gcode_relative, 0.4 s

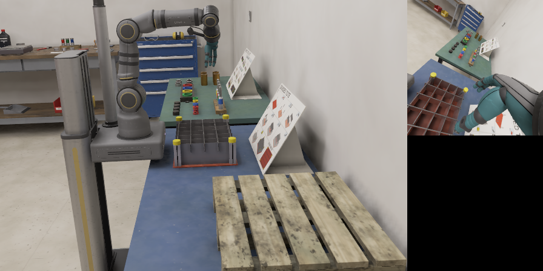R 380 57 1163, -15 -5 -99, 33 94 -10, 75, tips 12 -4 105, 20 83 106, 6 83 106. Base. Camera 287 -1682 1444, 3 95 -32, 100 -5 -3

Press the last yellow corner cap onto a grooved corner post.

M2
